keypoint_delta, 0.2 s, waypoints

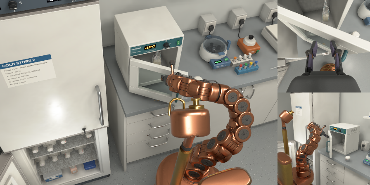R 200 1296 1169, -12 64 76, 99 0 16, 40. Camera 1875, 2 78 63, 100 -3 0

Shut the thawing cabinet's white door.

R513500549503500503512500499
